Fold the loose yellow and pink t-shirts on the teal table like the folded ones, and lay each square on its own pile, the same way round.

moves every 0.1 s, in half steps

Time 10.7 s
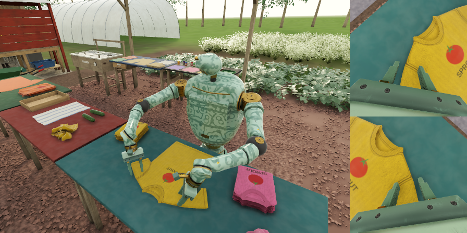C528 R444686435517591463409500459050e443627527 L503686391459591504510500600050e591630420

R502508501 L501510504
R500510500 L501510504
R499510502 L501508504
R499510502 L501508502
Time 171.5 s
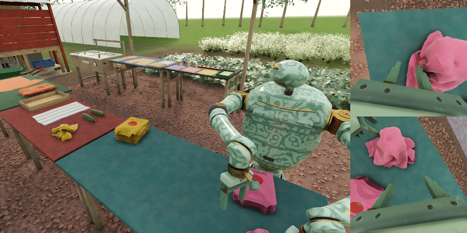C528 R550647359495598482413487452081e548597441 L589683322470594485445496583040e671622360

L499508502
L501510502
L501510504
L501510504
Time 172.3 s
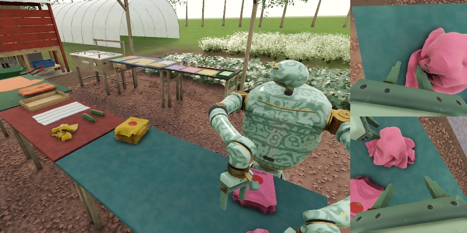C528 R550647359495598482413487452081e548597441 L589688323471594485444496583040e671625361

L501510502
L501510504
L501510504
L499510504
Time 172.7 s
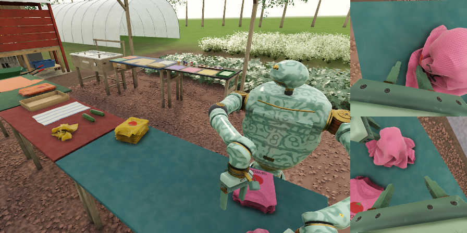C528 R550647359495598482413487452081e548597441 L589690324471594485444496583040e671626361

L499510502e498498499
L501508502
L502508501
L500508500
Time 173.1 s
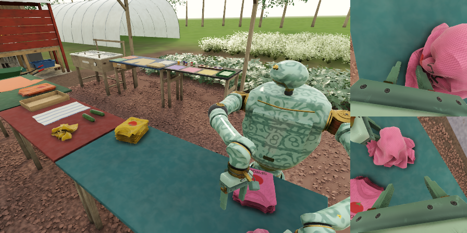C528 R550647359495598482413487452081e548597441 L589692324471594485444496583040e670626361

L500508500
L499508502
L499510502
L501510502
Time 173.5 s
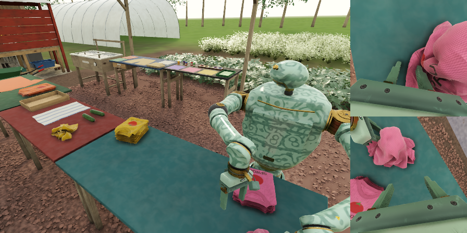C528 R550647359495598482413487453081e548597441 L589695324471594485444496583040e670627361

L502508501
L500498500
hold
hold
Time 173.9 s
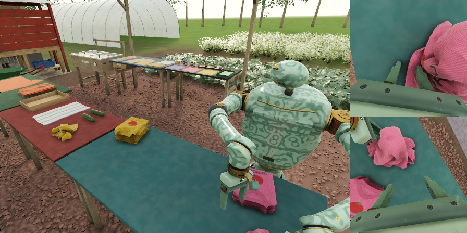C528 R550647359495598482413487453081e548597441 L589695324471594485444495583040e670628361

hold
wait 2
L502500501
L501502502
L501504502
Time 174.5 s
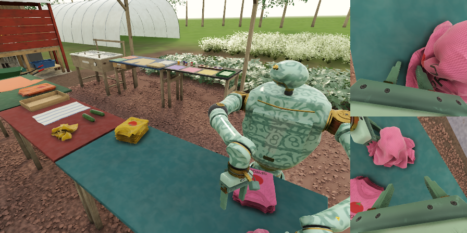C528 R550647359495598482413487452081e548597441 L589695324471594485444495583040e670628361

hold
L502504501
L500504500500500500500
hold
L502506501
L501506502500500500495
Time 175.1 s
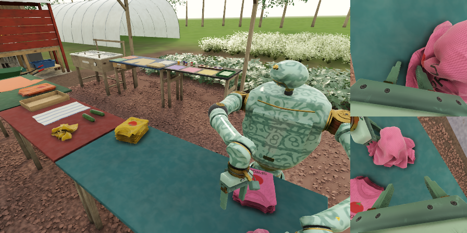C528 R550647359495598482413487453081e548597441 L589695324470594485444495583040e670628361

hold
L499506504501500498494
L499504504
L498506506500500500495
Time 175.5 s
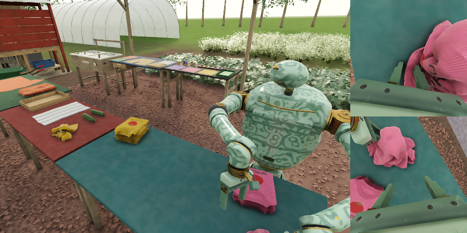C528 R550647359495598482413487452081e548597441 L589695325470594486444495583025e670628361

L496506505
L496506505498500499495
L496504507
L498506506501500498495
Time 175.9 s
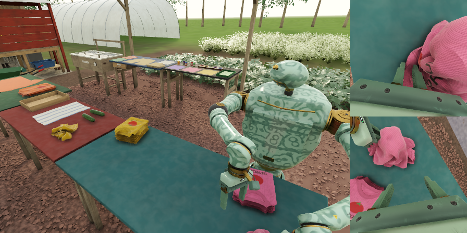C528 R550647359495598482413487452081e548597441 L588695326470594485444495583015e670628361

L499506504
L499506504500500500495
L496506505
L496506505501500498497
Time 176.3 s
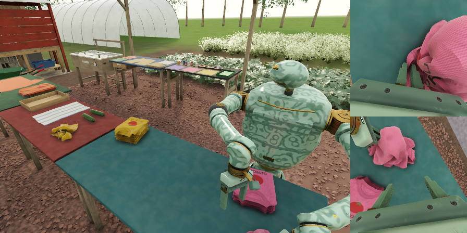C528 R550647359495598482413487452081e548597441 L587695326470594485444495583005e670628362

hold
L498506506500500500495
L498504506
L498506506
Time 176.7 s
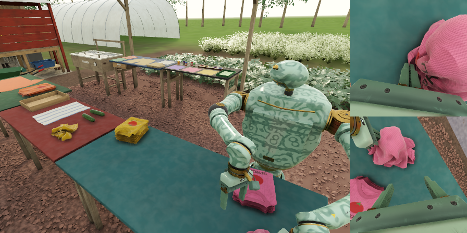C528 R550647359495598482413487452081e548597441 L587695327470594485444495583002e669628362

hold
hold
hold
L499504502
hold
L499506502
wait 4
R496498507 L501494502
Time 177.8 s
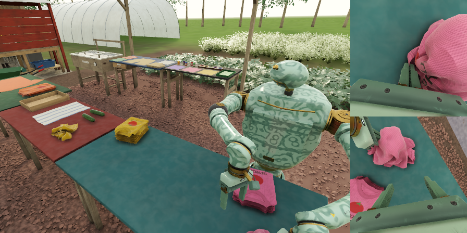C528 R550647359495598482413487452081e548597441 L587695327470594485444495583002e669628362

R494498515498500499500 L502482501
R491494526496500499500 L502464499
R486492536494500498500 L504448499
R483490541493500496500 L504436499
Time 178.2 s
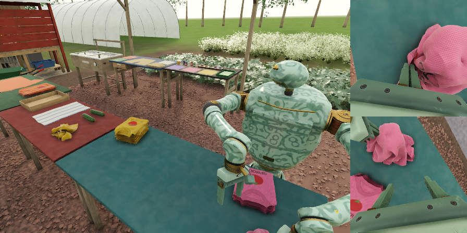C528 R548646364496598479413486453081e541596447 L587688327470594485444495583002e671625360

R481492547493498494500 L502430501
R481490549493498494500 L499426502500502500500
R480488551493498494500 L499426502498504499500
R480486551491498494500 L496428505496508499500
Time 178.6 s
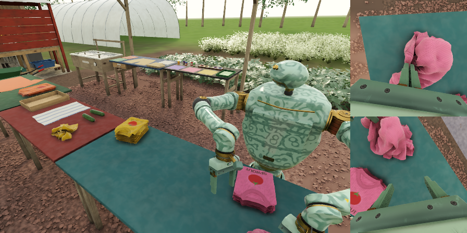C528 R543644374500596474413487453081e530596460 L587672327470594485445496583002e672617359

R478486550491496494500 L493430511494512500500
R478484550492494492500 L488430513492516500500
R480484551492494492500 L486430515489520501500e498462499
R481484549492494492500 L483430518489524501500
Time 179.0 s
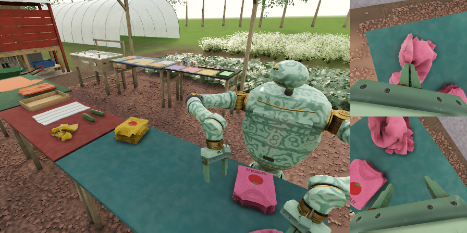C528 R539641385506594467414488450081e522597474 L585657329468593483455501589002e672610359

R481484549492494492500 L482432520487526501500
R483482547490494491500 L480432521485528500500
R484484545489494493500 L480434521483528502500
R484484543489494493500 L479432523483526502500
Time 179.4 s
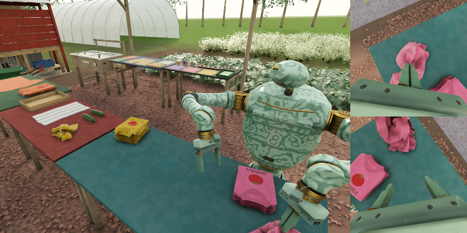C528 R535637395513591460416489447081e517600488 L580642333463591480474510596002e671603359

R487484542490496491500 L480434521485524500500
R489484541491498489500e493502556 L480434521485524500500
R490486539490498491500e495502555 L480432521485522502500
R492486537490500491500e496512553 L481432524485520502500
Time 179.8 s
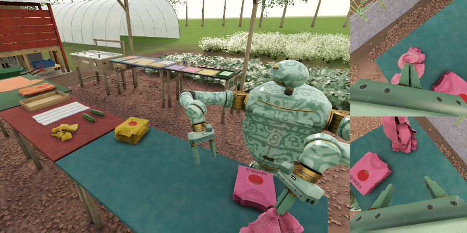C528 R532634404520586454416491446081e515601500 L576628338459588477491521597002e668596361

R494488538491502489500e497516549 L481434524485518502500
R492486535489502487500e500514554 L479436525485518502500
R492486535489504487500e502512552 L478436527485518502500
R494486536489504487500e505508551 L478434529485518502500
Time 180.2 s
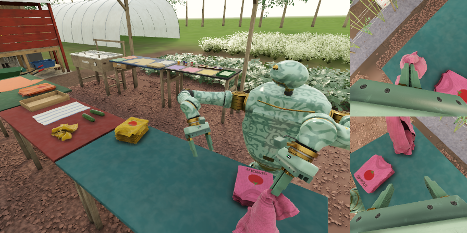C528 R530631412526580446414494449081e515604512 L571614343455585474504532595002e664590364

R495488534489506487500 L478436529485518502500
R496488530489506487500 L478436529482518504500
R498490531490506485500 L478436529482516504500
R498490529492506485500 L478434529483514502500
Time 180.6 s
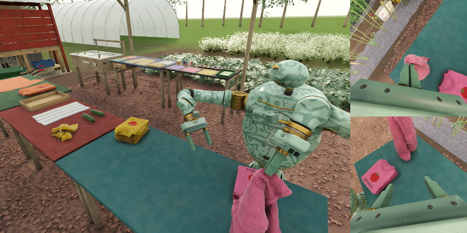C528 R529629419532572439412499453081e517606523 L566600349449581470516543589002e660584368

R497488526491506487500 L480434528483514502500
R500490523491506487500 L481434524482514504500
R503492519491506487500 L482432522482512504500
R502492517491506487500 L484430522481510501500
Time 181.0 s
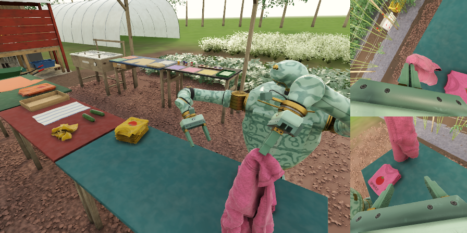C528 R529627423535565432410505457081e519607531 L561586354445576466524554581002e655577373

R502492517492506485500 L484430521481510501500
R502492517492506485500 L484430521481510503500
R502492515491506487500 L487430519482508504500
R505494514493506488500 L487430519482506504500
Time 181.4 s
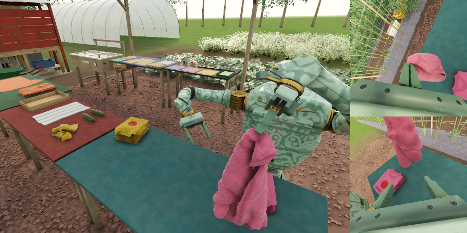C528 R529625427539556427409512461081e522608537 L557571358442571460529564571002e651570381

R503496511493506488500 L487430517480506505500
R502496509493506488500 L489436516482506505500
R504496507494504490500 L492444512486504505500
R505496505498504493500 L494456509489504503500
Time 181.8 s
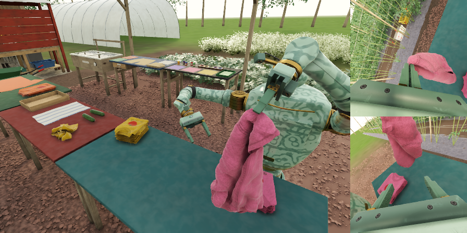C528 R529625429540549423408518464081e524609541 L555557361438564454530573562002e647564388

R503498503497502495500 L496470505491502502500
R502498501 L499484502
R500498500501500498500
hold
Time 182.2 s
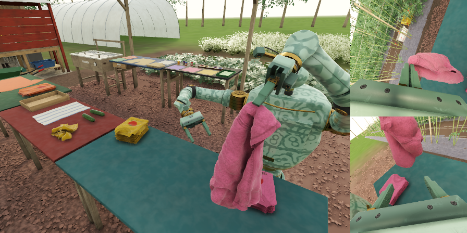C528 R530625429540547422409520465081e524609542 L554553362438562452530575559002e646563391

hold
hold
hold
hold
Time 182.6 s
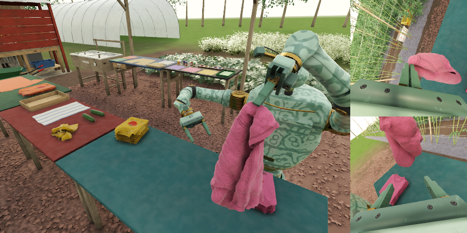C528 R529624429541547422409520465081e524609542 L554553362438562452530575559002e646563391

hold
hold
hold
hold
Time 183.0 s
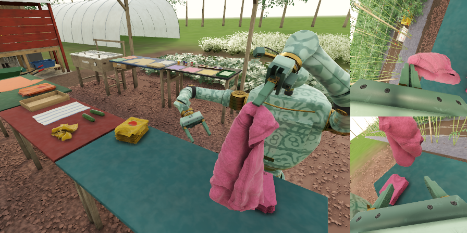C528 R529624429541547422409520465081e524609542 L554553362438562452530575559002e646563391

hold
hold
hold
hold
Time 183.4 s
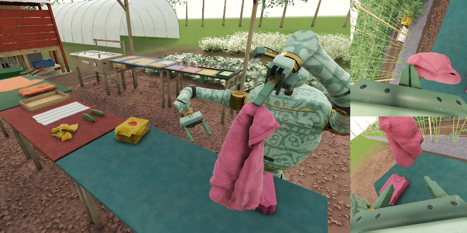C528 R529624429541547422409520465081e524609542 L554553362438562452530575559002e646563391

hold
hold
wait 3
L502498501
L502498499 B500498500
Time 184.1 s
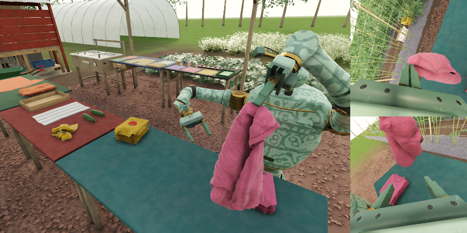C528 R529624429541547422409520465081e524609542 L554553362438562452530575559002e646563391

L505498495 B499497500
L506498493 B499496500
L510498492 B498494500
L513498489 B498492499
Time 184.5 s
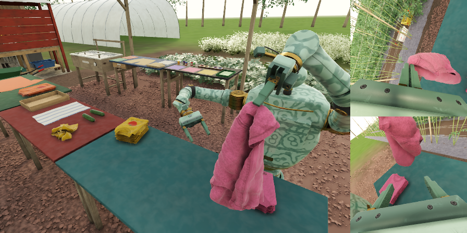C528 R528624431541548422409520465081e523609543 L554553362438562452530575559002e646563391

L512498487 B498491499
L512498487e515496492 B498491500
R502500501 L517500484 B497490500
L522498481 B497488499
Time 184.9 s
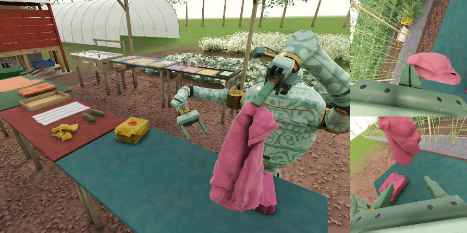C528 R526625434541548422409520465081e520609547 L554553362438562452530575559002e646563392

L520498481 B496487499
L518498480 B496486499
L521498477 B496486499
L523498475 B497485500
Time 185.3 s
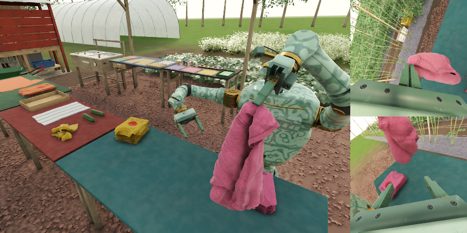C528 R521625439540547422408520465081e516609552 L554553362437562452530575559002e645563393

L523500475 B496485500
L521498475 B496484499
L523496475 B496484499
L523496475 B496484499
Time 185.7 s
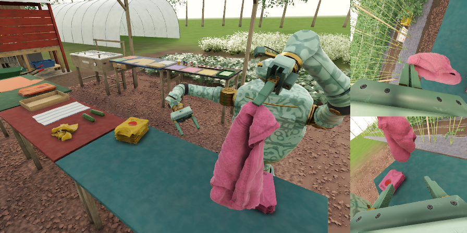C528 R517624445540547422408520465081e512609558 L554553362437562453530575559002e644565395

L524500473 B495484499
L524500473 B496484499
L523498477 B496484500
L521498475498498499500 B496485499
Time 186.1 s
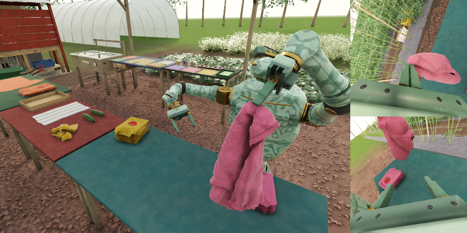C528 R512625451540547422408520465081e508609564 L554553362437562453530575558002e643566398

L523498475 B496485499
L522498479 B496486499
L520498479 B496487500
L518498480 B497487500
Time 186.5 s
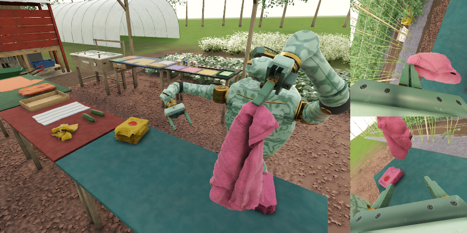C528 R508625456540547421408520466081e504609569 L554553362438562452530575558002e641567401

L517498482 B497488499
L515498483 B497489499
L514498485499500502500 B498491500
L514498487 B498492500
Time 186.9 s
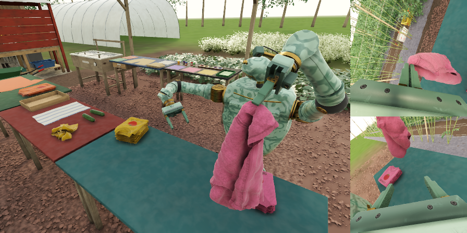C528 R505625460540547421408520466081e501609573 L554553362437562452530576558002e640567403

L511500489 B498493499
L508498492 B499494500
L507498496 B499496500
B499498500
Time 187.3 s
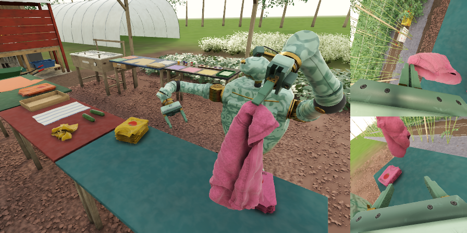C528 R503625462540547421408520466081e499609575 L554553362437562452530576558002e639568404

hold
hold
L500498500
hold
